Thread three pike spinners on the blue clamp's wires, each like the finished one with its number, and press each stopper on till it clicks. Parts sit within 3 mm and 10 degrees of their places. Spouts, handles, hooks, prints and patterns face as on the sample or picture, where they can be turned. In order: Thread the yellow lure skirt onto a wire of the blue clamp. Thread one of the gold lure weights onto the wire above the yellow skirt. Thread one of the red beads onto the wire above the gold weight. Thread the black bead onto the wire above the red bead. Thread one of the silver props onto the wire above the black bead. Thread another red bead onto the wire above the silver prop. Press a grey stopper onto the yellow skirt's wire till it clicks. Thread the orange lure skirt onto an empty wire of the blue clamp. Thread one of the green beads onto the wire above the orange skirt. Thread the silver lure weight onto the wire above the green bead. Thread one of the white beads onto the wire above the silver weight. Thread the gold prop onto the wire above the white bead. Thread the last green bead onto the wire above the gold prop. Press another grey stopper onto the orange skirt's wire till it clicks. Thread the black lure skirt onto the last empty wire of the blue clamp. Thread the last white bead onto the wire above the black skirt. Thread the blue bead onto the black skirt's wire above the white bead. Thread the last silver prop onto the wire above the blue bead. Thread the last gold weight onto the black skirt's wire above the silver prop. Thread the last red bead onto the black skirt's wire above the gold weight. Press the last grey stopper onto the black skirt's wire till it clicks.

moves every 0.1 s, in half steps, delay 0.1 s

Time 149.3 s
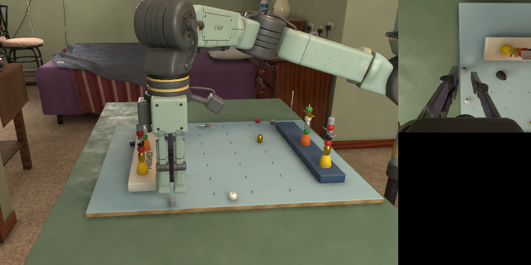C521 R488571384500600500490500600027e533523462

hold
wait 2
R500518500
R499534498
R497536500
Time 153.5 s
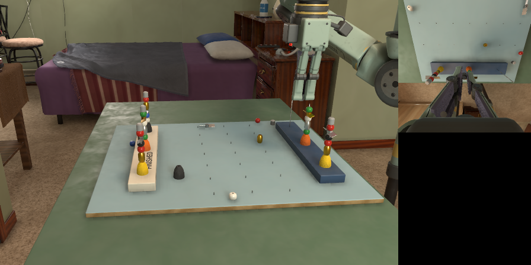C521 R554548437499600500490500600009e568511522

R525506520
R514506509
R504506505
hold
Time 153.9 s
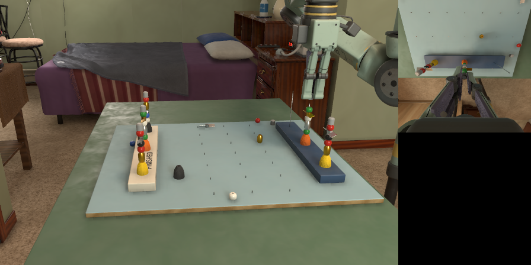C521 R559549441500600500490500600009e572513527

R500502500
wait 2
R500502500
R500506500
R500508500
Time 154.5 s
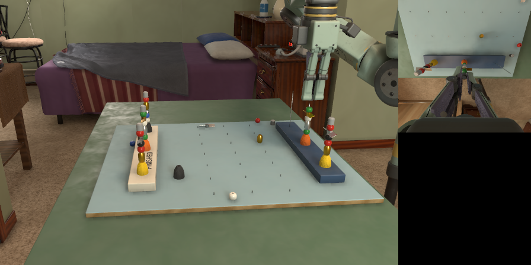C521 R559549441500600500490500600009e572514527

R500510500
R500510500
R500510500
R500508500
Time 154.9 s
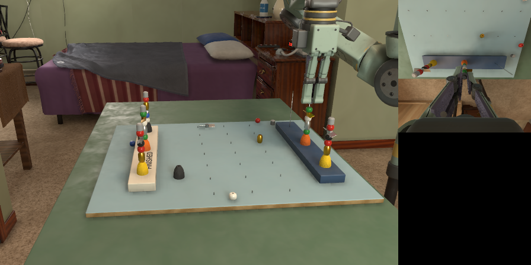C521 R559551441500600500490500600009e572515527

hold
hold
hold
R500502500
R500506500
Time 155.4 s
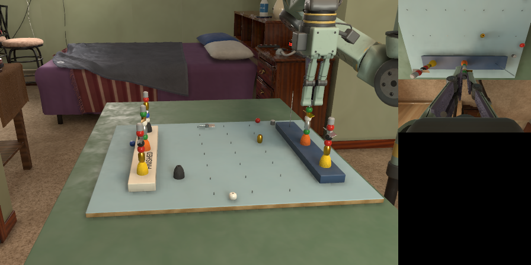C521 R559552441500600500490500600009e572515527

R500508500
R500510500
R500514500
R500516500500500500500
R500518500
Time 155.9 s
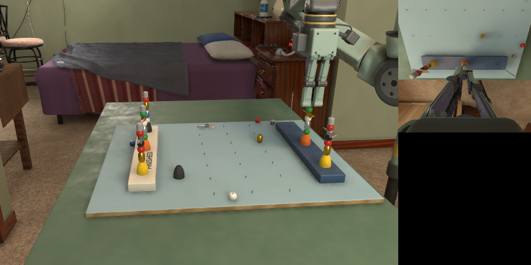C521 R559553441500600500490500600009e572516527

R500520500
R500522500
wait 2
R500514500
R500508500
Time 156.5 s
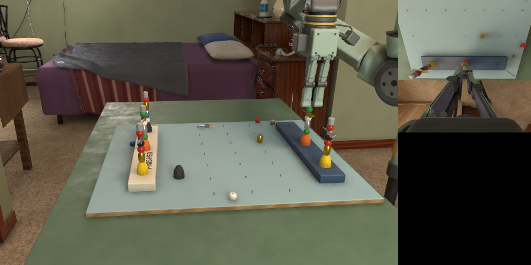C521 R559553441499600500491500600009e572516528

R500502500
R500498500
hold
hold
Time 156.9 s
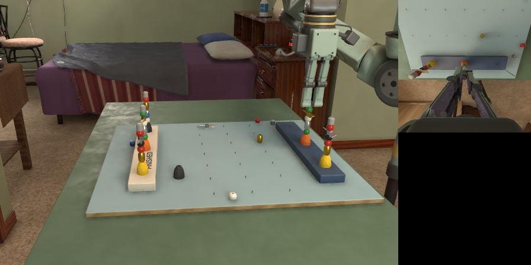C521 R559553441500600500490500600009e572516527

R500498500500500500514
hold
R500500500
hold
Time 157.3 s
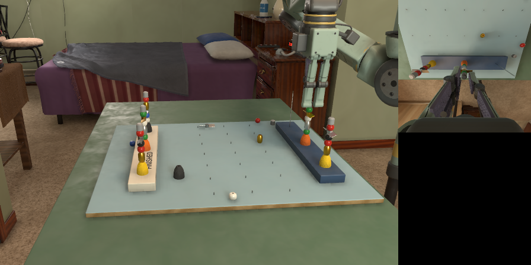C521 R559553441500600500490500600021e572516527

hold
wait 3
R499484498500500500514
R493468495
R473470487e491480484
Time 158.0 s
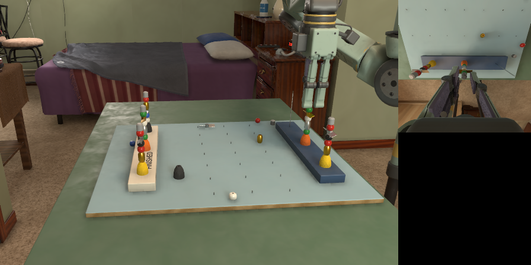C521 R559552441500600500490500600024e572516527

R446484475e478482474
R422500465e460490463
R404510456e447496454
R397520454e444500448
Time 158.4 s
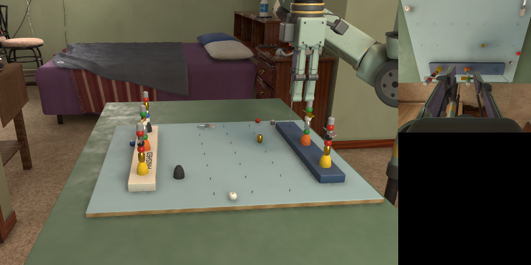C521 R549548437500600500490500600037e567512521

R398524453e446504446
R400528455e450510448
R400532455e451512447
R398536453
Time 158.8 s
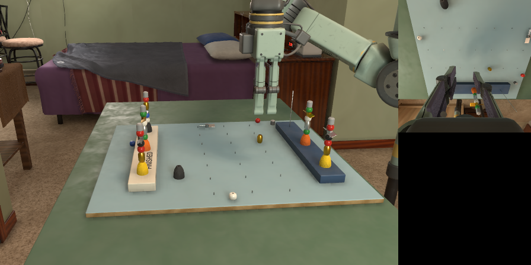C521 R528552427501600500490500600037e555513510

R400538455
R404540456
R405542458
R411544458
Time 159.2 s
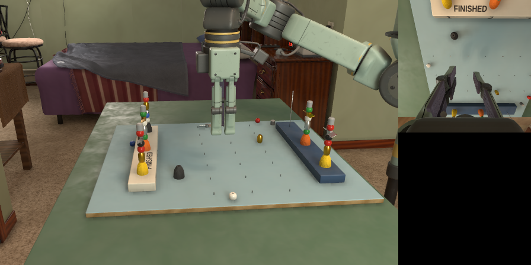C521 R508560418501600500490500600037e545517498

R420546463
R444538475
R464530483
R485520492
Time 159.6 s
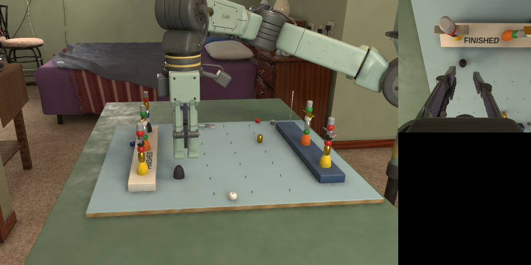C521 R493568411501600500490500600037e538522486

R493514498
R497506500
R500502500498500501500
hold
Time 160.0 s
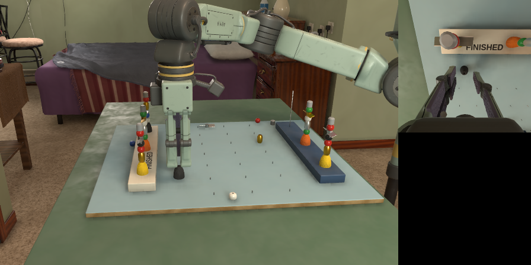C521 R489571410500600500490500600037e537524485

hold
R500516500
R502534499
R500538500
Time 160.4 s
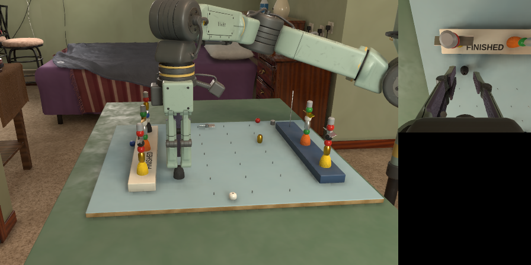C521 R489572409500600500490500600037e537524485

R499528498
R500516500
R500510500
R500506500
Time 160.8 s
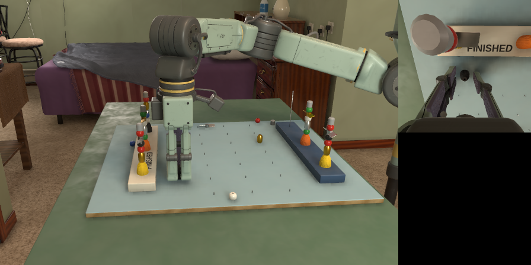C521 R490579409500600500490500600037e537527486

R500502500
hold
R500500500500500500478
hold
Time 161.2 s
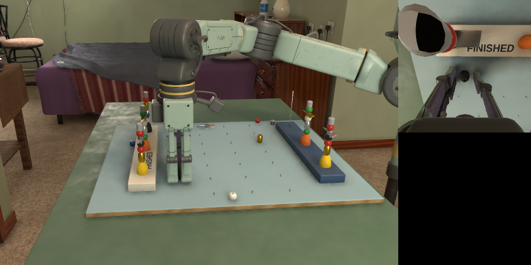C521 R490579409500600500490500600037e537527486

hold
hold
hold
hold
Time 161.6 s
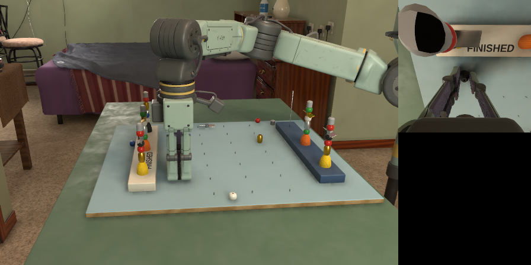C521 R489579409500600500490500600019e537527486

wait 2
R503486503
R508472506
R527456525
R549450545
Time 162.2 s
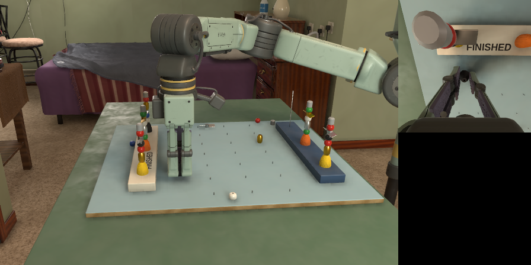C521 R490577410500600499490501600019e537526487

R565448557
R572452565
R580454571
R580460571
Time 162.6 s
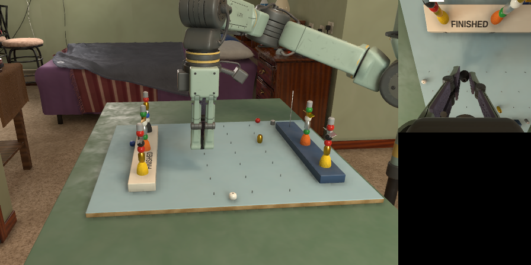C521 R501567419499600499490501600019e545520500

R581460572
R580464571
R581466572
R581468572
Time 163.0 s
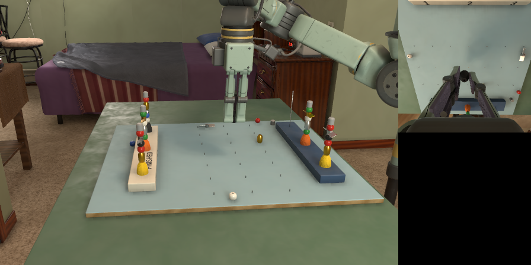C521 R519558436499600499490501600019e557517516

R584468573e578496562
R584470573
R584472575e598492558
R584476575e610488553
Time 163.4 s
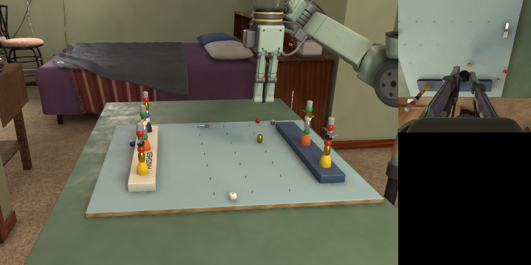C521 R536551451499600499490500600019e573517529

R576482566e609488543
R565490557e604488532
R548500543e581494523
R531504526
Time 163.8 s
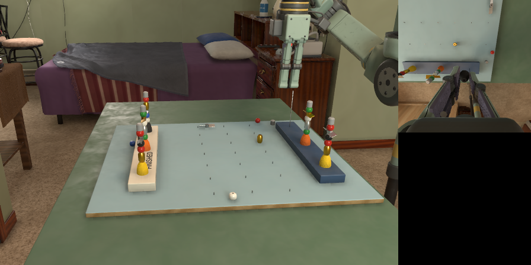C521 R551548463499600500490500600019e597515539

R515508514
R505508506
hold
R500502500
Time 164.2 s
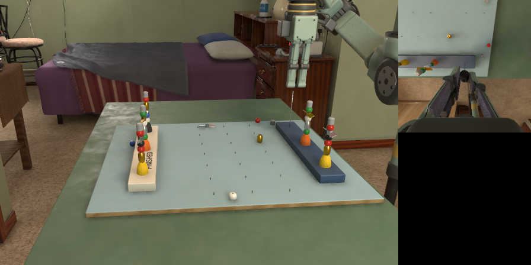C521 R557549468500600500490500600019e602517541

hold
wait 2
R500504500
R500508500
R500510500
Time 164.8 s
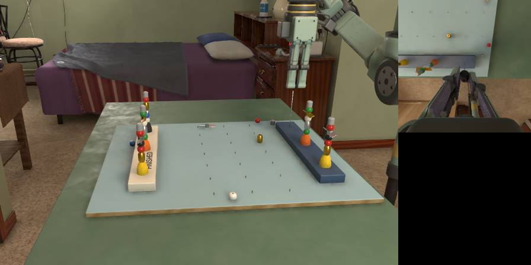C521 R557549468500600500490500600019e602517541

R500508500
R500510500
R500510500
hold
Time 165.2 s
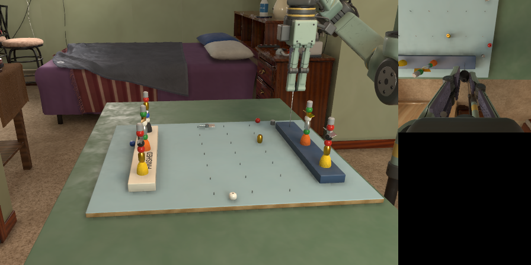C521 R557551468500600500490500600019e602518541

hold
hold
R500518500
R500538500
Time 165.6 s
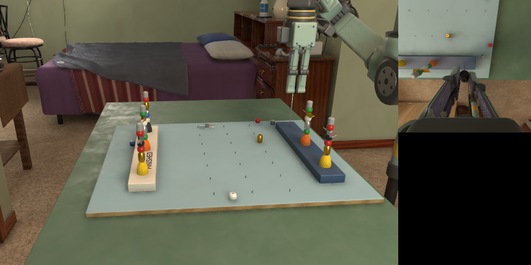C521 R557552468500600500490500600019e602519542

R500560500e505526509
R502570499e506530510
R503572500e505532509
R500562500e502530509
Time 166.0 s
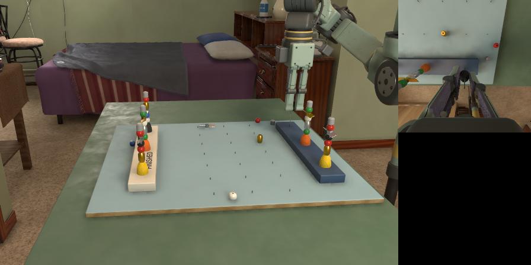C521 R557565468500600500490500600019e603524543

R500546500
R500530500
R500516500
R500508500500500500513
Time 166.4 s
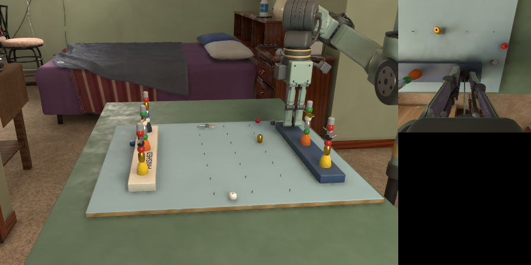C521 R557574468500600500490500600019e603529545

hold
hold
hold
hold
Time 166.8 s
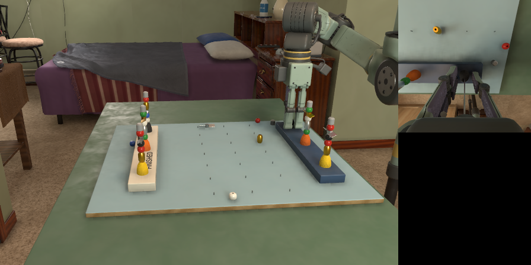C521 R557575468500600500490500600032e603529545

hold
R500478500
R500454500500500500495
R500424500
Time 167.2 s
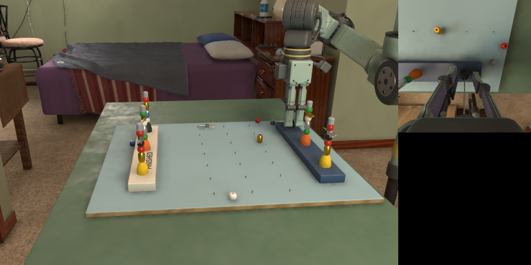C521 R557572468500600500490500600032e603528545

R499406498e498450486
R495406491e490444479
R489420478e476446476
R476442454e453442464
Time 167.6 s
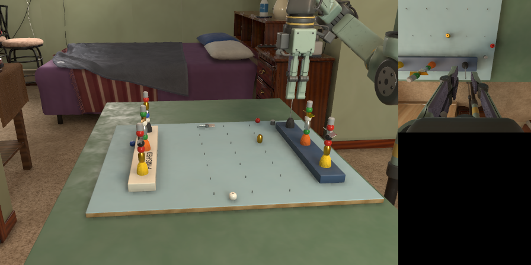C521 R556554467500600500490500600027e602519542

R462458432
R454480413
R449494404e401464438
R446508401e391484433
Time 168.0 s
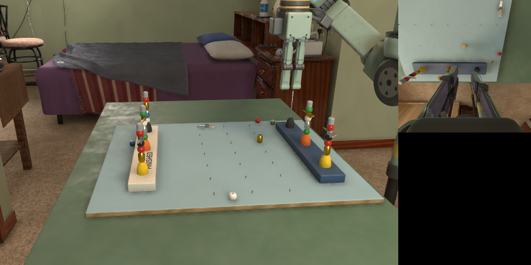C521 R550546455500600500490500600027e590507533

R446516401e387504431
R449522404e395514427
R450526406e406514425
R450532406e408528421
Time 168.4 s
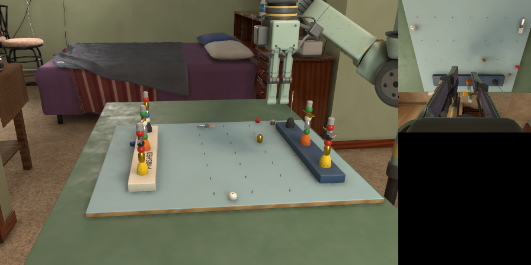C521 R537549432501600500490500600027e567506518

R450534406e415530417
R451538407
R451540407
R451544407
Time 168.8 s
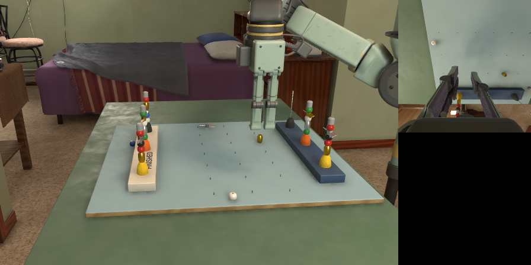C521 R527556413501600500490500600027e550511501

R451546413
R455550417
R463548429
R474540451
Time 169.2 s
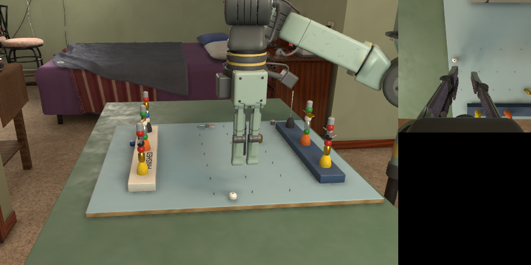C521 R518566395501600500490500600027e540514484

R482530470
R491520487
R496514495
R499506498500500500500
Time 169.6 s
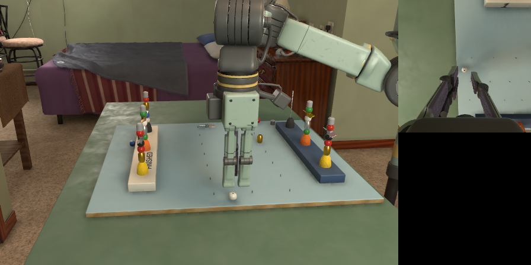C521 R514571389500600500490500600027e537517476

hold
hold
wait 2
R500518500
R500534500
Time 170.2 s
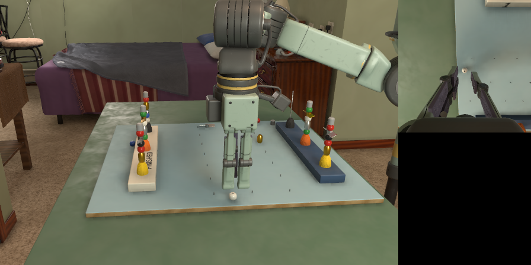C521 R514572389500600500490500600027e537518476

R500536500
R498526501
R501518502
R500512500
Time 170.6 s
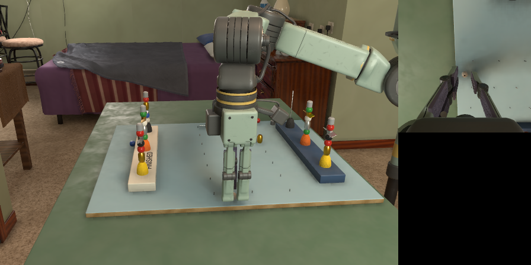C521 R514578389500600500490500600027e536521477

hold
hold
R500500500500500500481
hold
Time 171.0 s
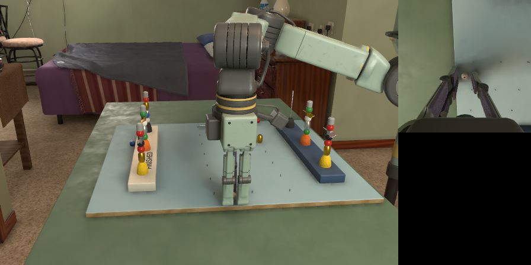C521 R514579389500600500490500600027e536522477

hold
hold
hold
hold
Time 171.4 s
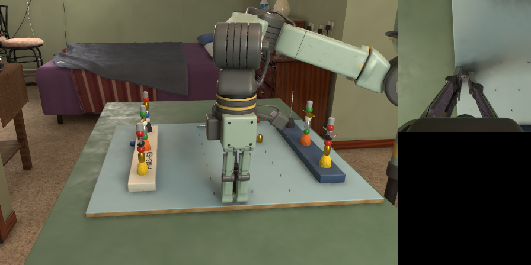C521 R514580389500600500490500600012e536522477

hold
hold
R503486503
R506472510
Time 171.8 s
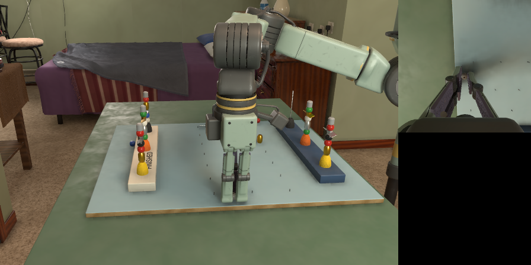C521 R514579389500600500490500600012e536522477

R518458532
R530450559
R541448578
R548450588
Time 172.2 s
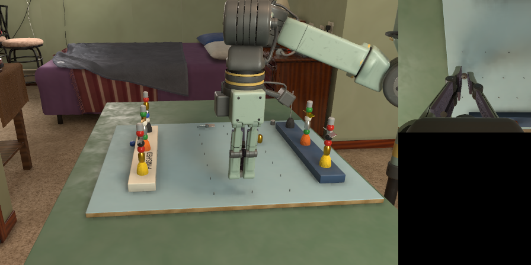C521 R518572396500600500490500600012e539518483

R549456593e551476586
R548460596502500499500
R551460596
R550464594
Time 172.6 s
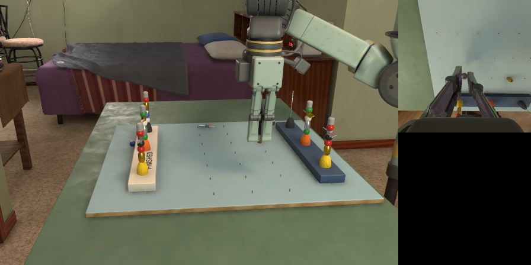C521 R529561417499600499490501600012e549513502

R553466597
R553466597
R552468600
R551470599
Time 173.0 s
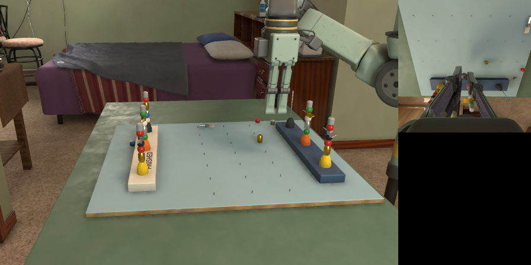C521 R540554437499600499490500600012e563514519

R552474600e600506570
R553476597e616494564
R550482591e612500553
R543490580e606500540
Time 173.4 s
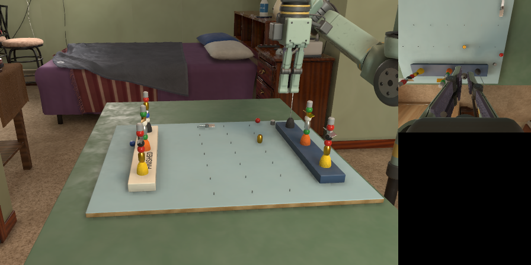C521 R551548457499600500490500600012e583516534

R529500557e582500527
R519504537e559494513
R510508518e539490506
R504508507e527486501
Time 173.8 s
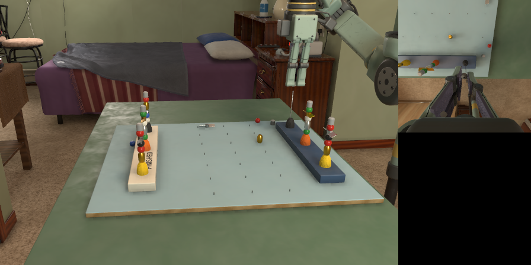C521 R556548468500600500490500600012e601516540

Re513490499
hold
hold
R500502500
R500506500
